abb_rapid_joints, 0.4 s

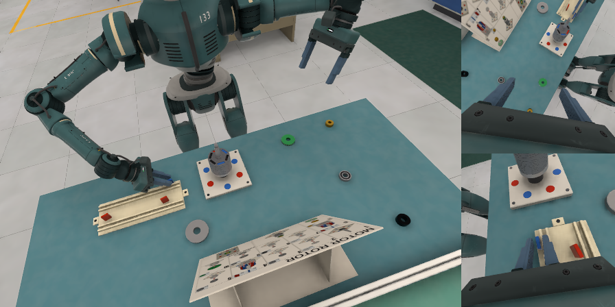R joints 56 67 -82 102 -67 52 -75, 402 -219 857, 0 65 -76, 100 1 0, 19. L joints 92 74 -64 106 -66 96 -33, 412 302 1159, 13 -40 -91, -95 -31 0, 90. Torso joints 424. Base. Camera 935 -53 1591, -61 9 -79, 28 95 -11
T_ROB_R: MoveAbsJ [56.3,67.0,-82.1,101.7,-66.6,51.6,-74.9], vmax, fine, tool0;
T_ROB_R: g_MoveTo 19.0;
T_ROB_L: MoveAbsJ [92.1,73.9,-64.3,106.4,-66.2,95.7,-33.0], vmax, fine, tool0;
T_ROB_L: g_MoveTo 90.2;
Set_torso [423.5];
Set_base [0.0,0.0,0.0];

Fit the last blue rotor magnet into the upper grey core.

T_ROB_R: MoveAbsJ [56.2,67.0,-82.1,101.6,-66.6,51.6,-74.9], vmax, fine, tool0;
T_ROB_R: g_MoveTo 0.0;
Set_base [-0.1,0.0,0.0];
